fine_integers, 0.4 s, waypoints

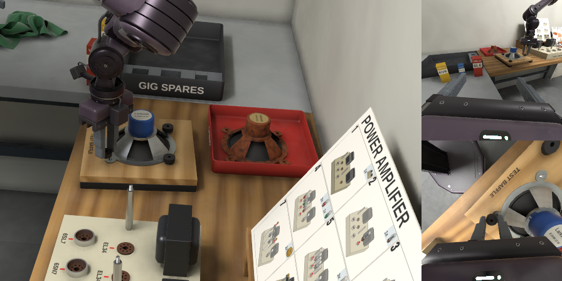R 333 -205 69, -1 -1 -100, 99 12 -1, 25. L 408 350 162, 38 -91 -15, -93 -37 -8, 110. Base. Camera -425 -1094 840, 66 53 -53, 67 -73 10
33321,-20543,6935,-20793,-23543,121,2459,40756,35014,16232,15957,-11689,14484,11000,0,0,0

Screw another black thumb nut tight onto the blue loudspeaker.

34524,-20516,6758,-20800,-23550,107,1641,40748,35020,16241,15955,-11702,14492,11000,6,-1,0
